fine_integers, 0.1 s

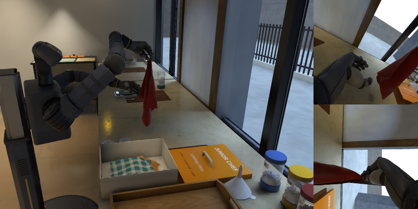R 606 -33 457, 45 -60 -66, 87 47 17, 0, tips 13 46 125, 22 50 126, 4 51 126, -12 47 122, -28 49 109. L 590 113 224, 22 -89 -40, -98 -20 -7, 34, tips 15 -22 124, 21 -71 126, 4 -72 125, -13 -72 121, -28 -74 109. Base. Camera -28 -1275 707, 45 82 -35, 88 -48 1
60571,-3259,45703,12645,19404,-3549,0,1251,4573,12467,2204,5019,12559,372,5127,12639,-1238,4681,12196,-2779,4897,10947,58965,11283,22369,16695,-14241,11659,3432,1530,-2218,12446,2079,-7141,12550,391,-7159,12533,-1291,-7192,12141,-2774,-7406,10937,0,0,0

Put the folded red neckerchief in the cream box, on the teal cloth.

61027,-3345,45559,13248,19045,-3873,0,1622,6322,11819,2047,4195,12185,451,4379,12265,-1238,4675,12197,-2761,4947,10943,59476,10593,22474,16974,-14116,11972,3472,1517,-2230,12446,2082,-7136,12552,389,-7153,12536,-1293,-7186,12144,-2769,-7390,10937,-1,0,-1
